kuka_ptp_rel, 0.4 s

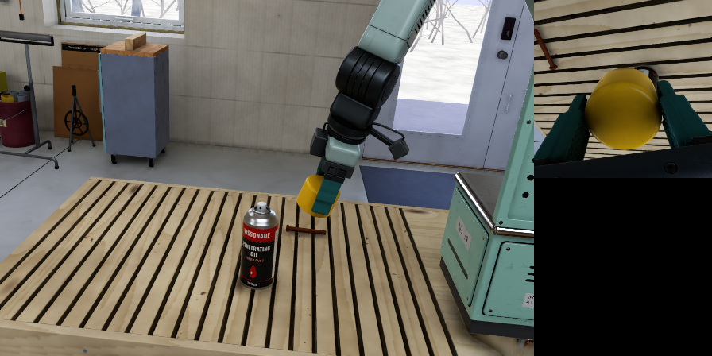R joints -66 28 27 133 -69 25 62, 53 359 193, 20 19 -96, -98 1 -20, 66. Camera -751 414 550, 92 5 -39, 8 -99 7

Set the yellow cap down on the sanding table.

PTP_REL {A1 0.98, A2 14.15, A3 -2.23, A4 -4.06, A5 -0.17, A6 -1.31, A7 -3.54}
GRIP(61.7)
